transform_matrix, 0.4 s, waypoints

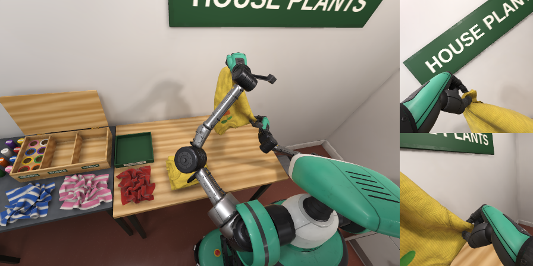R 573 -79 271, 82 23 -53, 44 -83 32, 0, tips 12 41 122, 17 54 124, 7 45 63, -10 43 56, -22 41 51. L 624 77 556, 60 -16 -78, -76 19 -62, 0, tips 16 -43 122, 16 -59 124, 7 -45 62, -10 -43 56, -22 -42 51. Base. Camera -17 449 971, 60 -24 -76, -25 -96 10
right matrix: 0.363 0.445 0.819 0.573 0.499 -0.835 0.232 -0.079 0.787 0.324 -0.525 0.271; gripper: 0.000; thumb: 0.012 0.041 0.122; index: 0.017 0.054 0.124; middle: 0.007 0.045 0.063; ring: -0.010 0.043 0.056; little: -0.022 0.041 0.051
left matrix: -0.253 -0.756 0.604 0.624 -0.967 0.195 -0.162 0.077 0.005 -0.625 -0.781 0.556; gripper: 0.000; thumb: 0.016 -0.043 0.122; index: 0.016 -0.059 0.124; middle: 0.007 -0.045 0.062; ring: -0.010 -0.043 0.056; little: -0.022 -0.042 0.051
base: 0.000 0.000 0.000

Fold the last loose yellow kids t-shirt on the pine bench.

right matrix: 0.350 0.527 0.775 0.571 0.621 -0.749 0.228 -0.117 0.701 0.401 -0.590 0.292; thumb: 0.019 0.068 0.109; index: 0.022 0.026 0.109; little: -0.021 0.041 0.051
left matrix: -0.247 -0.773 0.585 0.618 -0.969 0.194 -0.153 0.086 0.005 -0.604 -0.797 0.547; thumb: 0.019 -0.069 0.108; index: 0.022 -0.031 0.110; ring: -0.011 -0.043 0.056; little: -0.021 -0.041 0.052
